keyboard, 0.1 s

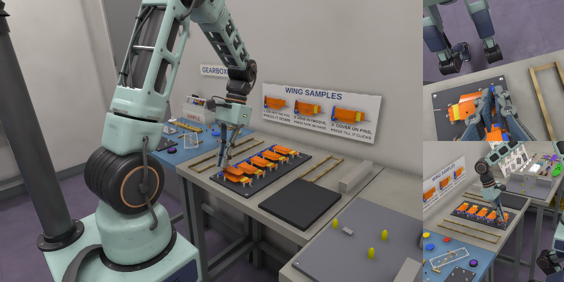R 8 373 736, -27 94 -23, -66 -1 75, 7. Base. Camera 423, -3 38 92, 100 7 0

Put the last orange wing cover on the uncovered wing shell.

> d1 f4
